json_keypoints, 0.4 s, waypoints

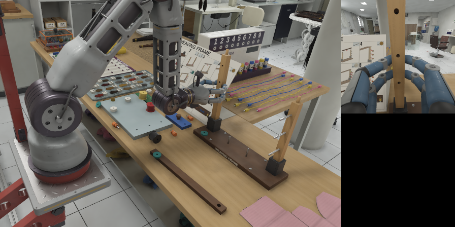R 866 -33 205, 100 0 -4, 0 -100 0, 17, tips 19 -16 145, 18 17 146, -18 17 145, -18 -15 145. Base. Camera 120 -678 648, 54 67 -51, 81 -59 8
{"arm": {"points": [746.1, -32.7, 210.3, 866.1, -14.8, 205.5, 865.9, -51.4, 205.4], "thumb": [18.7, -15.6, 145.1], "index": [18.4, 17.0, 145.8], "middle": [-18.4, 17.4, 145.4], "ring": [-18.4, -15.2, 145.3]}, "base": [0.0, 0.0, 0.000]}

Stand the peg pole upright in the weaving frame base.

{"arm": {"points": [746.2, -32.9, 201.0, 866.1, -22.4, 195.7, 866.1, -44.3, 195.7], "thumb": [18.6, 18.7, 122.2], "index": [18.4, -34.6, 106.8], "middle": [-18.4, -32.5, 105.7], "ring": [-18.4, 32.9, 110.4]}, "base": [0.0, 0.2, 0.000]}
